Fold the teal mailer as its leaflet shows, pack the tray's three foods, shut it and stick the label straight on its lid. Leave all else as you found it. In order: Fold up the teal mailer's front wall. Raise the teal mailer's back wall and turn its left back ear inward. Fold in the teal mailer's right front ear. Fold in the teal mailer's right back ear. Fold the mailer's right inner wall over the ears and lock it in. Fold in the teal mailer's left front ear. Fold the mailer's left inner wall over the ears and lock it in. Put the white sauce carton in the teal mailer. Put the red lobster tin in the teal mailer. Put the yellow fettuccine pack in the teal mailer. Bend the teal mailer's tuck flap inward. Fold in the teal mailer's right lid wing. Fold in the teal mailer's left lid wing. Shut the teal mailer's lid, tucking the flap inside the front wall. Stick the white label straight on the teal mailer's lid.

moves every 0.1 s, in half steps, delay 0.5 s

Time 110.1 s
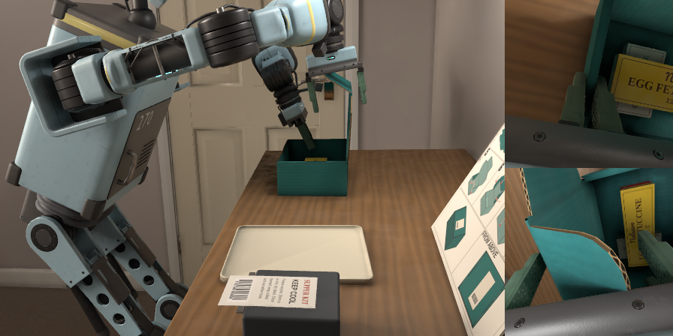C515 R545550555519598497403519516101e486505499 L533582602541591493484499401009e502504677

R531522494493500465500
R498488501496500477500
R463454508
R448432509
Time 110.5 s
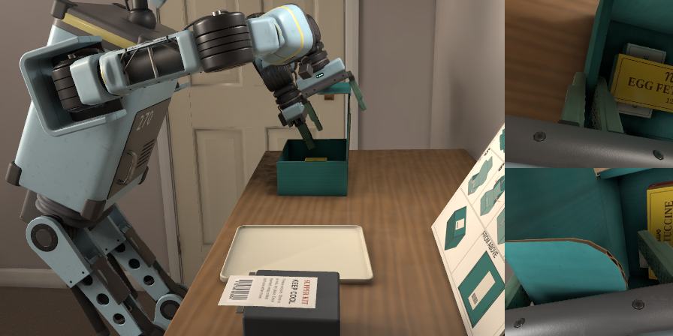C515 R547557555544589493412545514101e484506492 L533582602541591493484499401009e502504677

R443428510
R442428511e481448495
R446434510500500500500
R466460506
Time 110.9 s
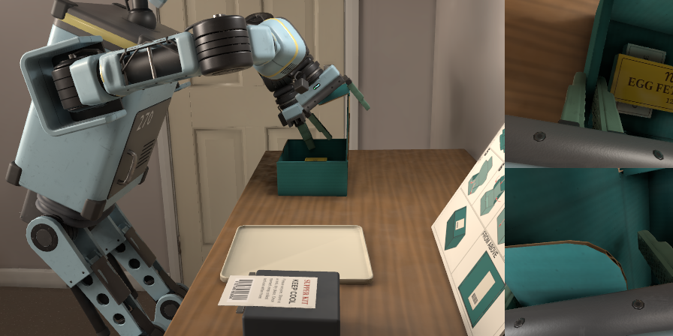C515 R550557555562578490423562513101e483508490 L533582602541591493484499401009e502504677

hold
R502500499500500500500 L500500500
R503500501
hold
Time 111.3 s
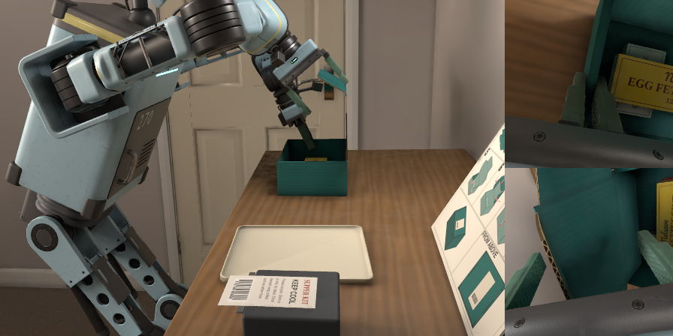C515 R537541557562578490423563512101e480498488 L533582602541591493484499401009e502504677

hold
R508494458515498494475
R514488416530494487500
R517486393536494486500
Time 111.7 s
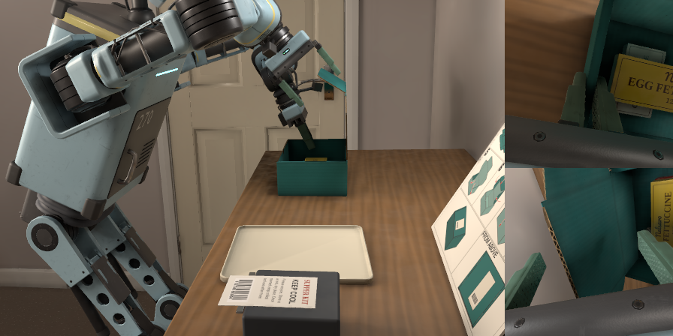C515 R535538557562578490423563513101e478495488 L533582602541591493484499401009e502504677

R516486396536492486500
R516488400536492486500
R518490404533494485500e410548416
R524504405526496489500e424540440
R531520410518496494500e441536458
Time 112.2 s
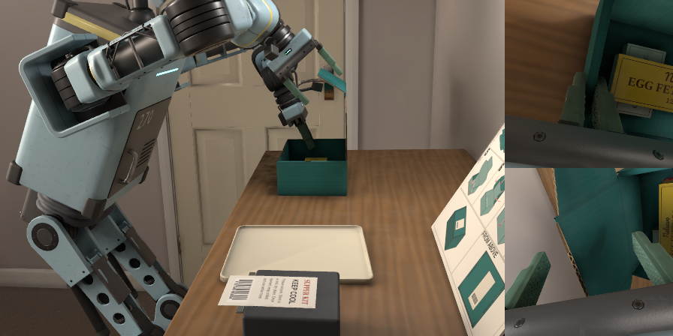C515 R536537549565576499426564518083e473499476 L534582602541591493484499401009e502504677

R540536433508498498500
R547546461
R552548493
R555542515
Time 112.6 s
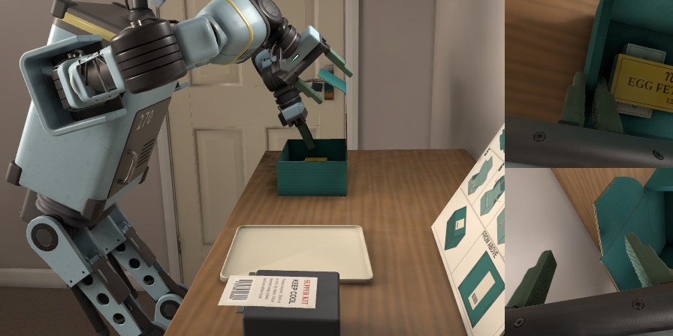C515 R540534527572566522431565532076e454510454 L533582602541591493484499401009e502504677

R554538526
R551536528
R528522528
R500508528
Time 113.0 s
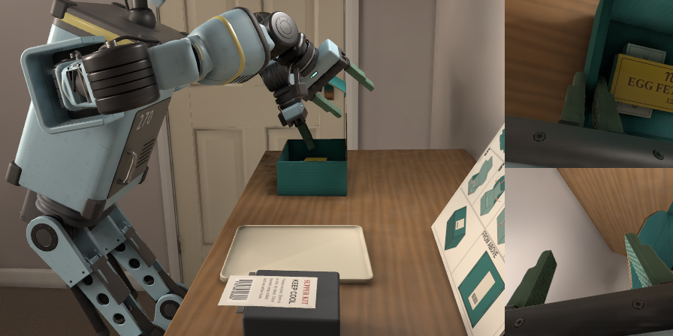C515 R548541513573562528432564536076e448517449 L533582602541591493484500401009e502504676

R477500525
R463502524
R457502530e488496491
R456502535e493492495
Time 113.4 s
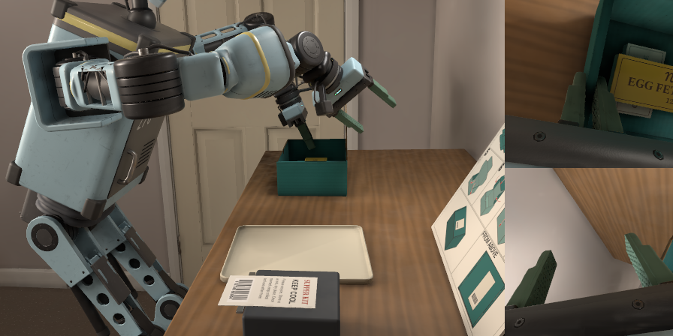C515 R560549517573562528432564536076e458520455 L533582602541591493484499401009e502504676

R460502542
R466504545
R477506544505498504500
R485508539509494508500
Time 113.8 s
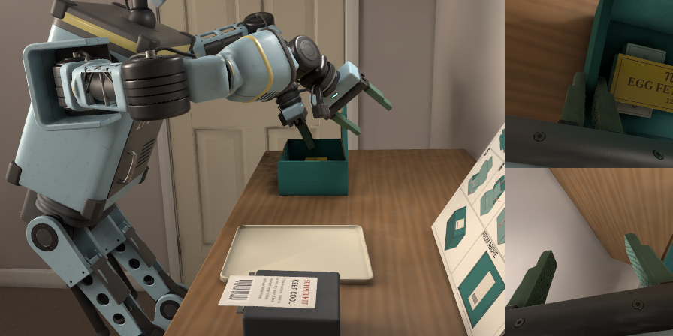C515 R557551522574562528432565535075e458521455 L534582602541591494485500401009e502504676

R494508526514488517500
R498510517519482521500
R501508513523480524500
R503508512523480524500
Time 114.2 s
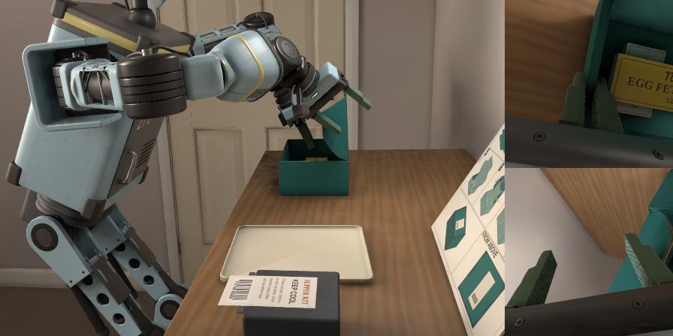C515 R548551530573562528432565535075e458520455 L533582602541591494485500401009e502504676

R503506512523480524500
R502504511524480525500
R502504511524478525500
R500504512523478524500
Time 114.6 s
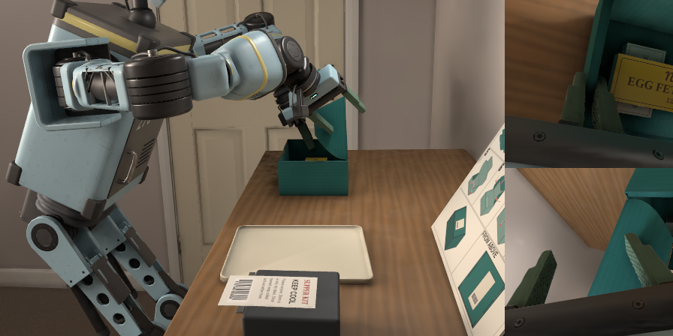C515 R546553536563566540423553535075e459521456 L533582602541591494485500401009e502503676

R499504514521480525500
R500504516521482525500
R501504525514488517500
R500506532507494508500
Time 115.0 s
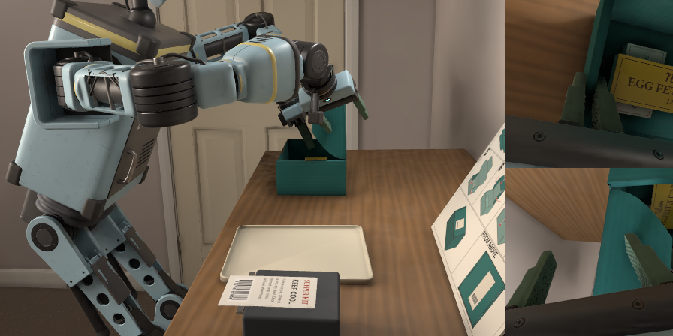C515 R547555538544568559410532529075e462524458 L533582602540591493484500401009e502504677

R501502541
R501502541
R500502528
R501502509
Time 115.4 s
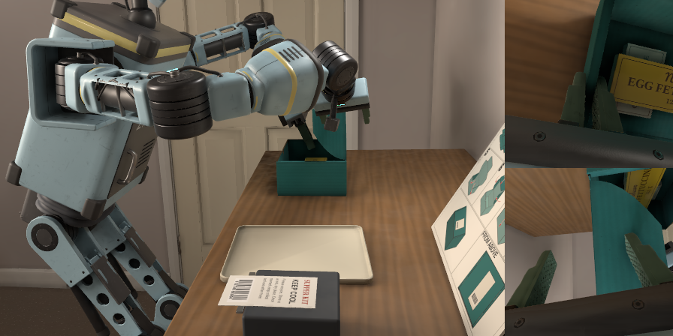C515 R547555540521563575402511518076e467530463 L533582602540591494485500401009e502503676

hold
hold
R500500500501500502460
R500500500501500502460
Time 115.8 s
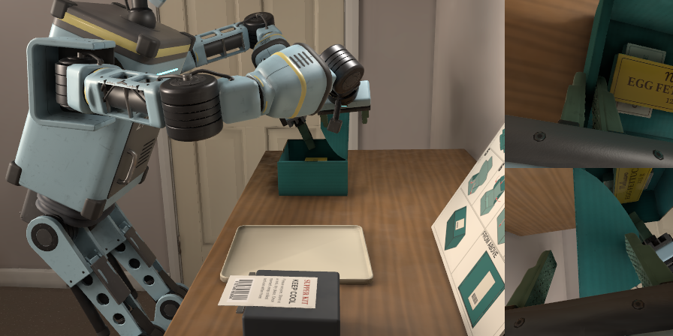C515 R547556548517561577401508516076e471531467 L533582602541591494485500401009e502504676

R503500501500500500460
R503500501500502500460
R500500500500502500490
R500502500500500500473
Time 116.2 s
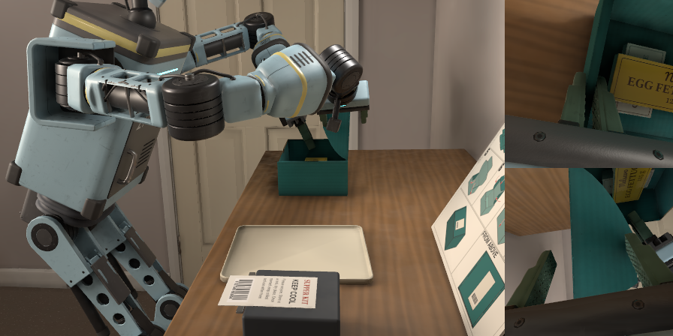C515 R547556549517561577402507516075e471531468 L533582602541591493485500401009e502504676

R500502500
hold
hold
hold
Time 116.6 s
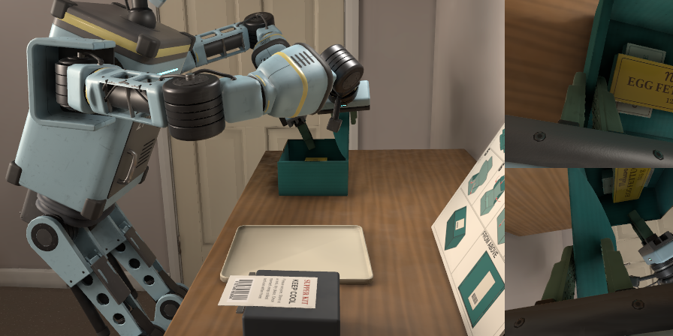C515 R547556549517561577402507516020e471531468 L533582602541591493485500401009e502504676

hold
hold
L500498500500502500540
L500492500500500500540
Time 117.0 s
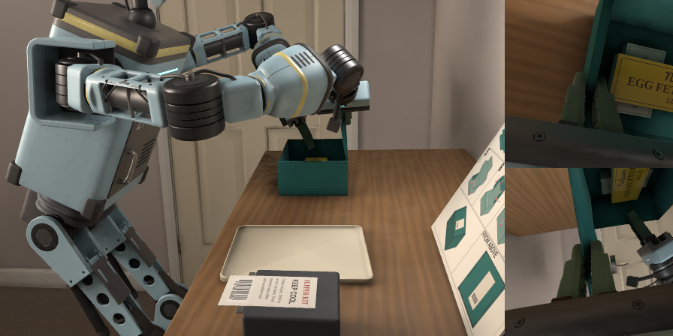C515 R547556549516561577401506515007e471531468 L533582602541591493485500401009e502504676

L498466501500500500540
L500442504500500500540
L503438510502506496536
R502500499499502498500 L506448518505514493500
L509460527509524488500
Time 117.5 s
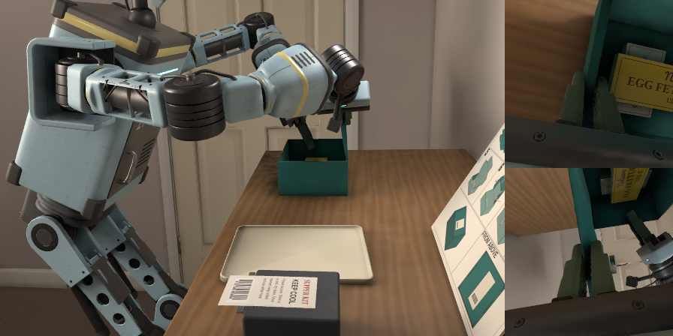C515 R547556549516561578401506515007e471531468 L533582602541591493484500401018e502504676

L512468532510530485500
L513472534511532482500
L511472535511534482500
L511474535511534482500e465496548
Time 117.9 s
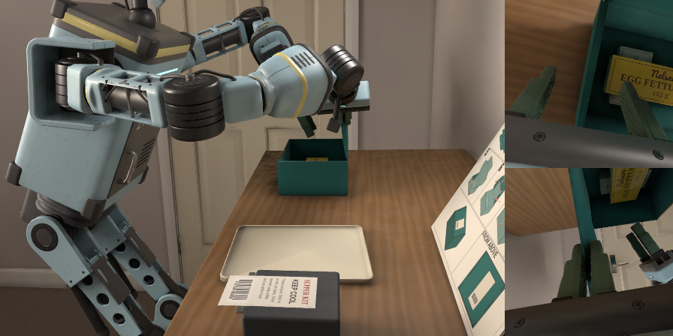C515 R547556549516561578401506515007e471531468 L534571603542590493481501402075e500499679

L511474535511532482500
L513472534511532482500
R501500502 L518472531511532482500e466522550
L526472524511532482500e473528541
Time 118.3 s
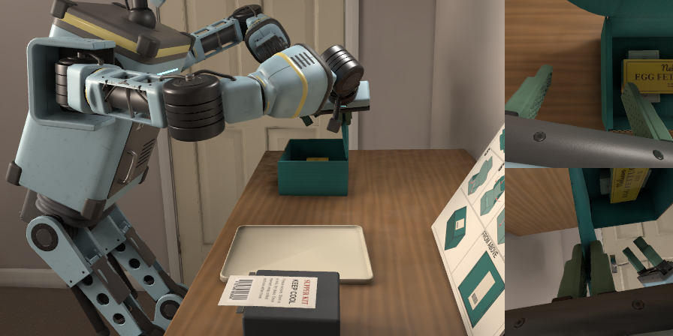C515 R547556549516561578401507515006e471531468 L536564610551585489461512409076e494497688

L533472520511532482500
L540470516511534482500
L541470515511534482500
L543470514511532482500
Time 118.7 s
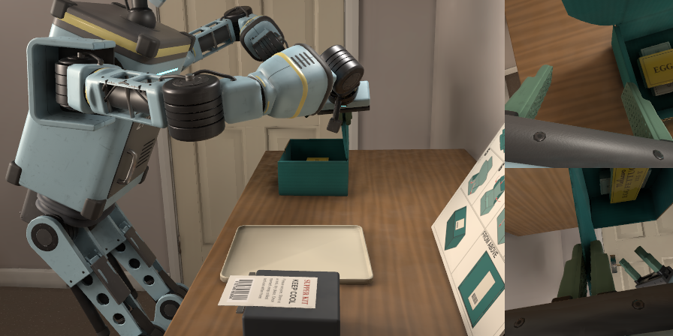C515 R547556549516561578401507515006e471531468 L539558617558579482442525423076e487497698

L543470514510532481500
L540470514510534481500
L540470514511534482500
L540470514511534482500
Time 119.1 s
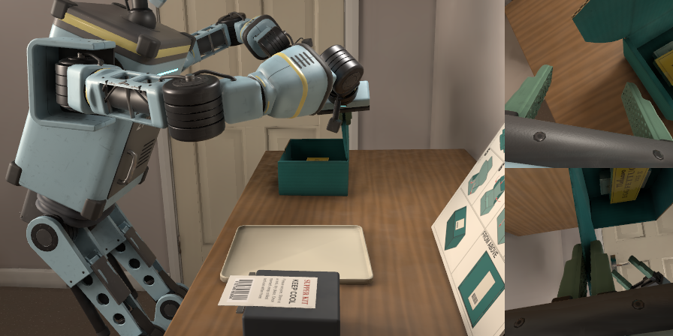C515 R547556549516561577401507515006e471531468 L546551621562573472429539441076e481502706

L541474511509532483500e497496502
L540484502508526486500
L541496488507520489500
L542518473505512493500
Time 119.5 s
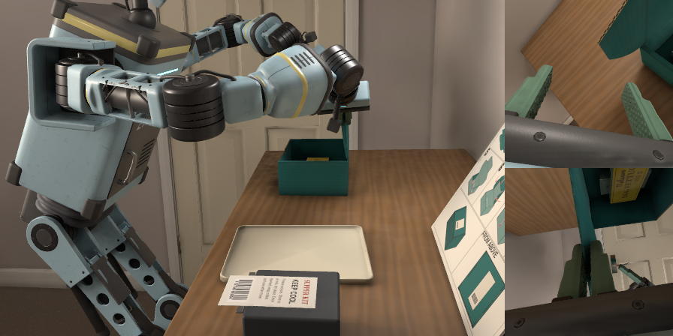C515 R547556549516561577401507515006e471531468 L555545624564567461423552463076e478503709

L543530463
L544536456
L540534458
L524522474e526496469
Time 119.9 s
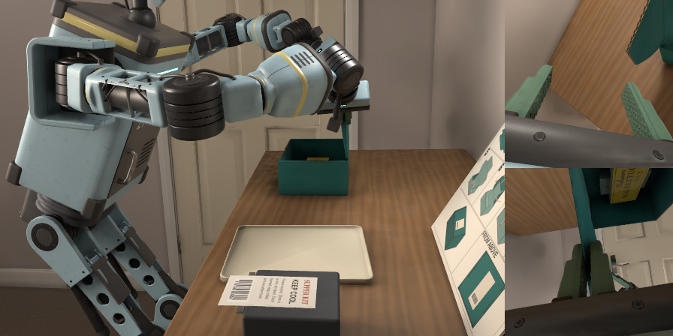C515 R547556549516561577401507515006e471531468 L564540625562562452424563483076e478503709

hold
L500498500
hold
hold
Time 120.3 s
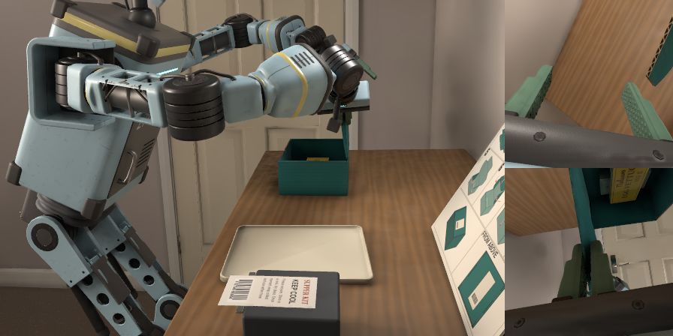C515 R547556549516561577401507515006e471531468 L573546617561562451425564487076e486503702

L503500489500502500500
L504500479500504500500
L494502478500504500500
L480502486
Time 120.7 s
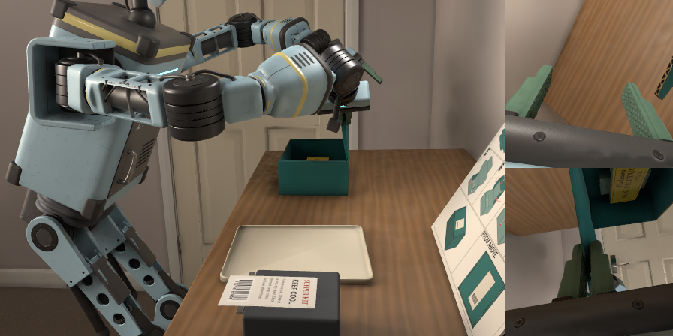C515 R547556549516561577401507515006e471531468 L575548615562561451425565487076e489503698

L463502489
L453502486
L450502478
L453502474
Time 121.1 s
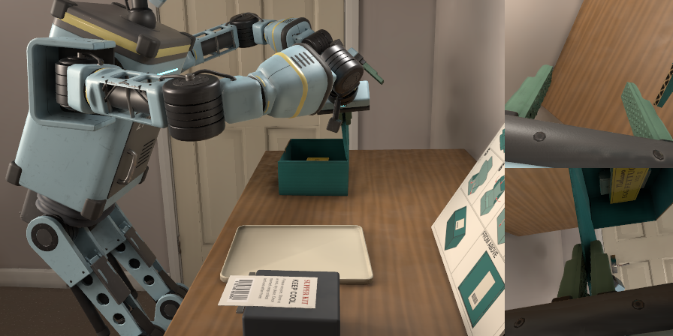C515 R547556549516561577401507515006e471531468 L576548612561562450425565488076e491503696

L457502469e499492498
L463502468498500504500
L474506471495506512500
L485508478492512518500
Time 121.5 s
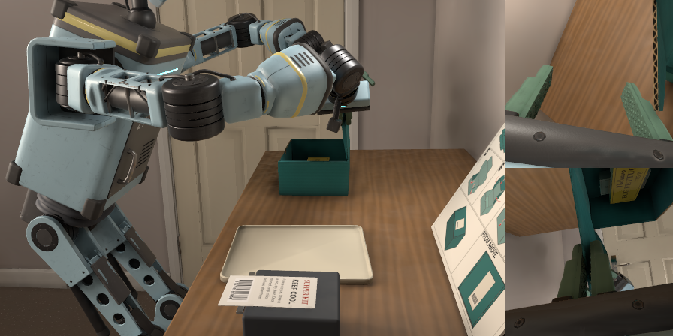C515 R547556549517561577401507516006e471531468 L568549610560562449425565489076e489503698

L494508485489516525500
L497508488489518529500
L499508487488520530500
L499508487487520529500
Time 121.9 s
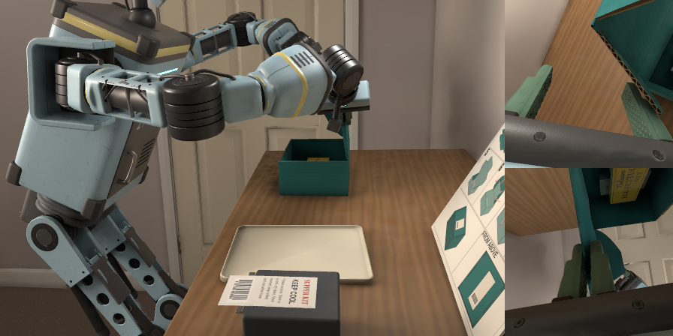C515 R547556549517561577401507515006e471531468 L560550604559562448423563489076e489502698

L498506489487518529500
L497504490488518530500
L496504489488518530500
L496506489488518530500
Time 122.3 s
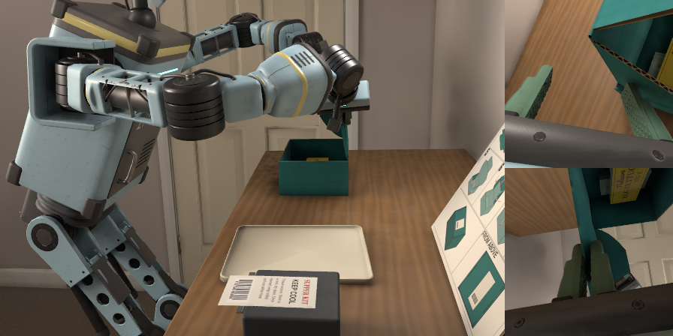C515 R547556549516561577401507515007e471531468 L558552601539568438412547495076e490503697

L496504489488518530500
L494504485488518528500
L490504475492512518500e519510468
L490504467
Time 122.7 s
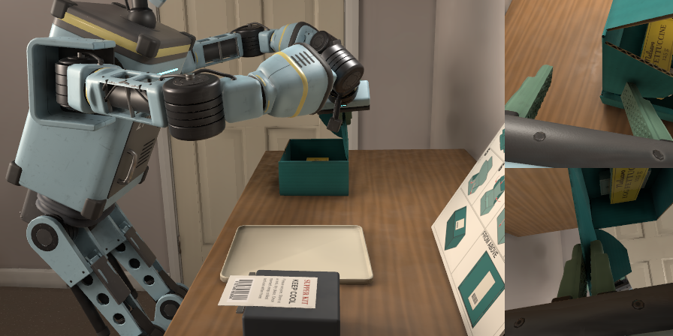C515 R547556549516561577401507515007e471531468 L558553599515568428404527505076e495511694

L488502463
L486504464
L493502476
hold
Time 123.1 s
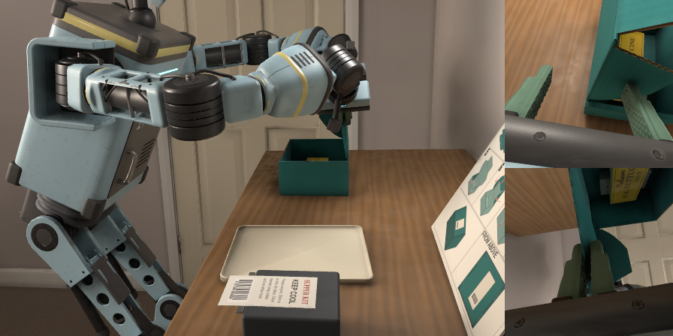C515 R547556549516561577401507515007e471531468 L557553596492562422402509517076e500518687

hold
hold
L500502500500500500460
L500502500500500500460
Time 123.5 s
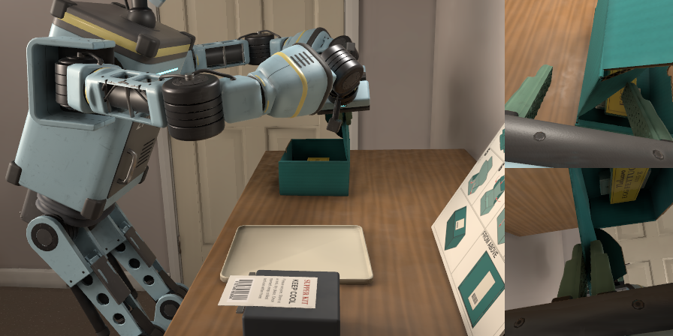C515 R547556549517561577402507516006e471531468 L555554589490561422402507518076e502518683

L500500500500498500460
L500500500500498500460
L503500501500500500460
L503500501
hold
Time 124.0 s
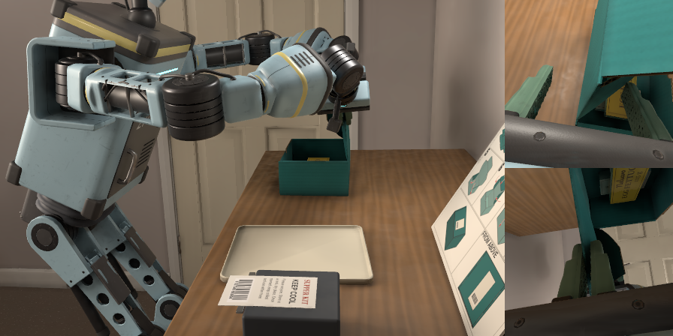C515 R547556549517561577402507516006e471531468 L555554589490561422402507518069e502518683

hold
hold
hold
hold
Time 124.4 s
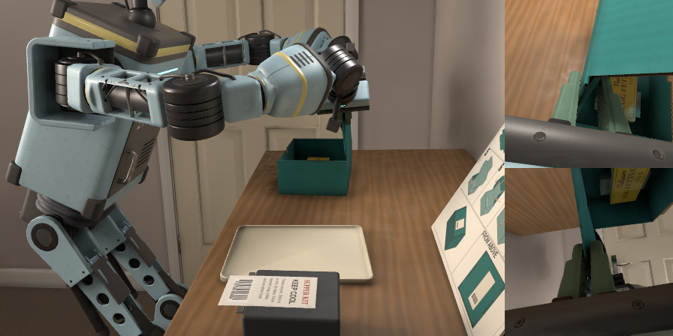C515 R547556550517561577402507516006e471531468 L555554589490561422402507518012e502518683

L505474532499496498540
L507448560502496499540e479474535
L507440568512496497540e478454529
R498500501499500498500 L501452553526498497540
R489504502496500486500 L497460539532498495540
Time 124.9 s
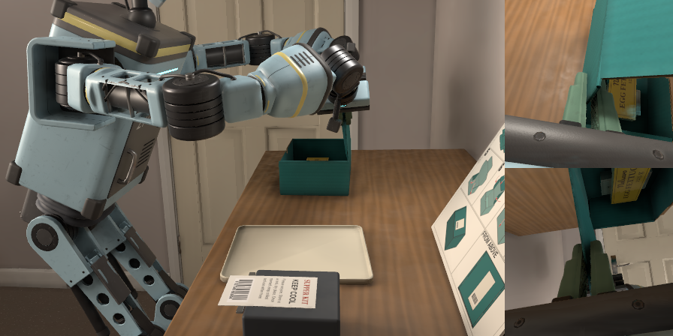C515 R547556549517561577402507516006e471531468 L555554589489561422402507519007e502518682

R479506503493500472500 L492466530536500495532
R472510504493500465500e464498461 L485474525537500497500
R472512504492500463500e463500464 L476482518537498497500
R474514503492500466500e466502469 L460500511537498497500
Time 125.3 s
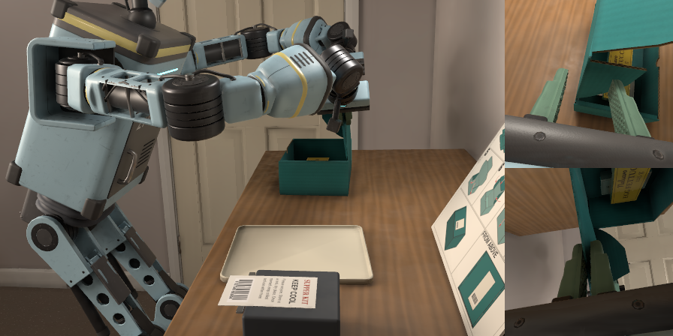C515 R547556549517561577402507516006e471531468 L556544600491566426402507517052e499513687

R474516503492500466500 L449512504538500494500
R476520502492500466500 L443524501536500495500e487456489
R476522502492500466500 L441522497536500495500e488456484
R479524503492500466500 L438524497537498497500e493462476
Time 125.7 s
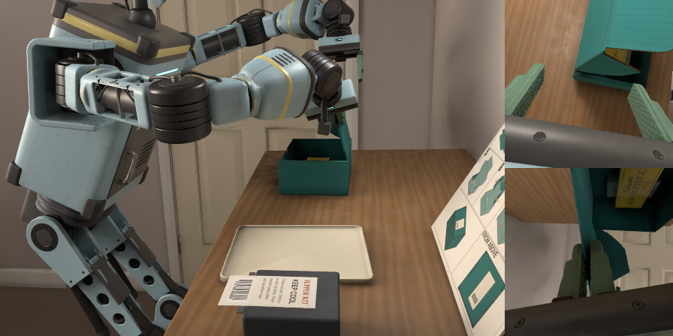C515 R543557550530559575405529516006e466531462 L553538606494584446402505518092e498502685

R480526502492500466500 L440524493537498497500e498466469
R482526501490500467500 L448520477530500496500e503466454
R484526500491500468500 L455516459524500498500
R490518499493500481500 L465516432513500499500
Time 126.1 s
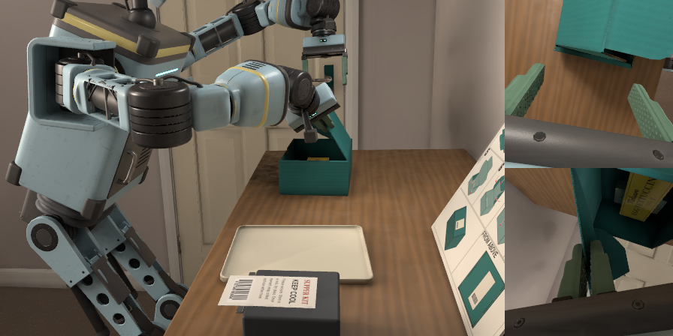C515 R537559551546552572417554514006e459532456 L542541607498596471402503519092e495492684

L474512411504500500500e519490417
R501506497 L482518409e518496420
L485528423e515504431
L491542448
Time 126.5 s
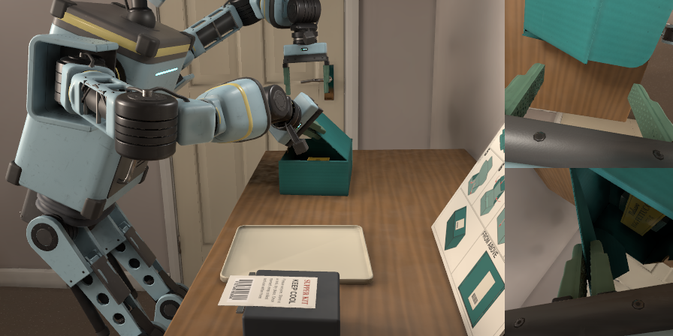C515 R533563552558542569434575510006e454535453 L529546604501600495402502519092e494485677

L494550469
L498532485
L500512496
hold
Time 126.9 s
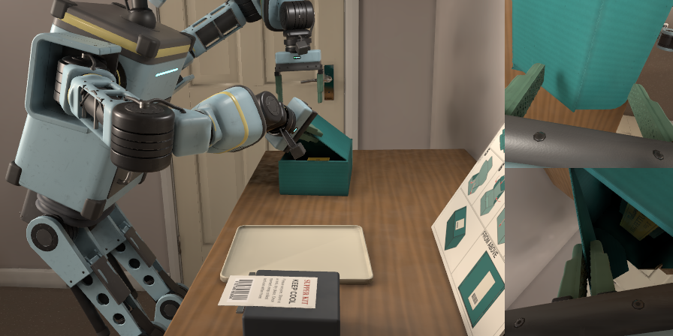C515 R532564553561539569439579509006e452540452 L524550587501600500402501518092e498482660

hold
R501506497499500498500 L517520497498504489500
R499508498499500494500 L531538494496506481500
R499508498499502494500 L536542495498504485500
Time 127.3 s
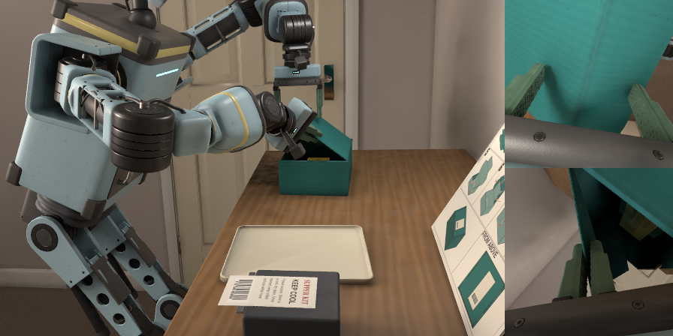C515 R532565553561539569439579509006e452540452 L523558581501600500402501518092e501485653

R499508498 L536534495499500491500e507512489
R502506499497500499500 L534530494499500494500e508514486
R502504499499500498500 L531528494499500494500e506512487
R497506499499500494500 L517522497
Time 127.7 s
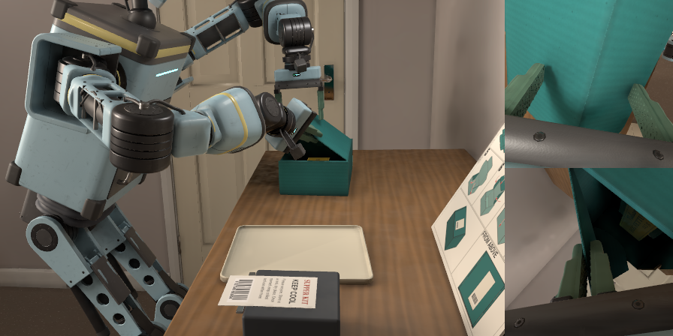C515 R531565553561539569440580509006e452540452 L525560580506600499402506520092e501486653

R494508501497500488500 L504512500500500496500
R492512502497500483500 L497508499
R492514502495498484500 L496506500
R492516502496498486500 L496504500499500498500
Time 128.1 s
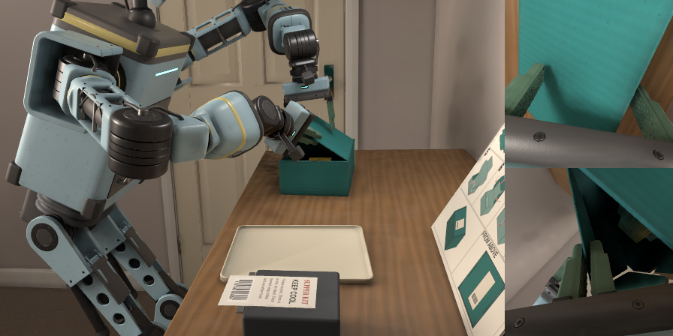C515 R531566552563538568443582508006e451542452 L532567579512599497403512521092e503489651

R492516502496498486500 L496504500498500497500
R494514501497500490500 L491500501498500492500
R497508502498500497500e493520504 L485496502497500488500
L489494502497500490500
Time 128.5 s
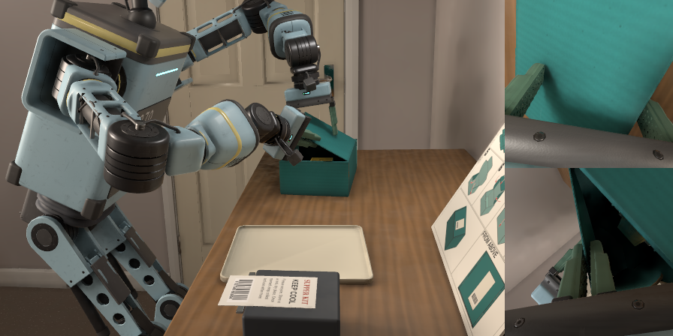C515 R531567552567532567452587507006e449547453 L533570579514599497403514521092e504490650

R498504501 L496498500
hold
hold
hold
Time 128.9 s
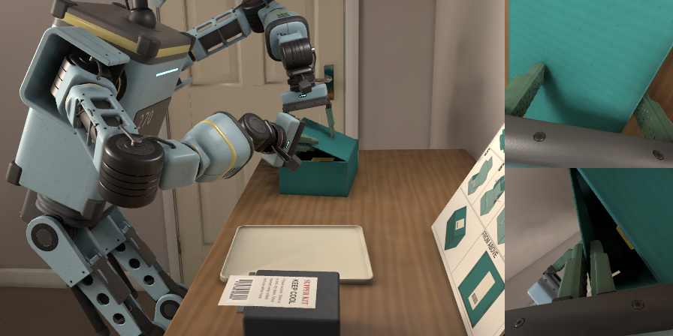C515 R530569553570527567460592505006e446553453 L531571579518598497404518521092e503490650

hold
hold
L499498498
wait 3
R485496470498500501524e470488480
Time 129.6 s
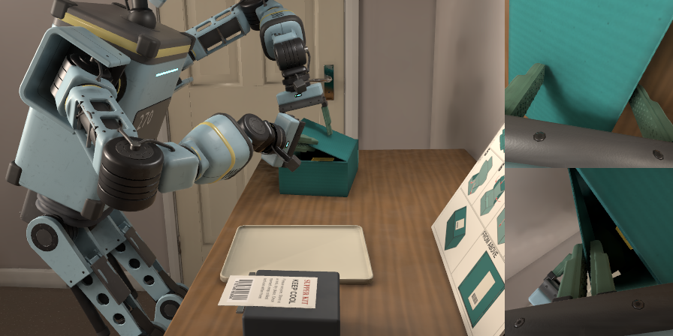C515 R529569553570527567460592505006e445555453 L530571579521598495404521521092e502488651

R468486437e442466460
R467468422
R471454426 L499502498
R477454428499502503500
R477460421496508505500 L501502502501500502500
